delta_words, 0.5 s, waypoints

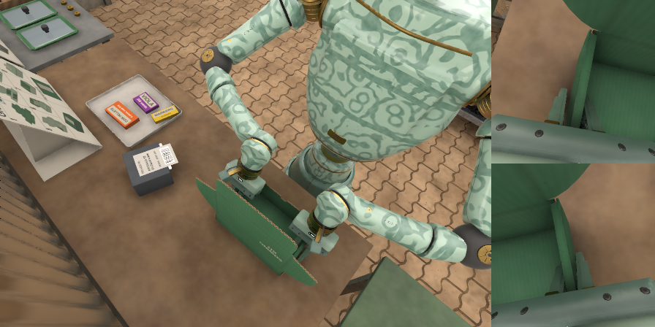R 12 750 319, -29 90 -33, -76 0 65, 11. L 191 749 171, -28 90 -34, -75 1 66, 21. Base. Camera 773, 6 85 52, 100 -7 0

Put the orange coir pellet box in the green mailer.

R left 11 up 100 away 15 ccw 2 tipleft 1 open 38 L right 3 up 115 away 3 tipnear 1 tipleft 1 open 16 B500500500
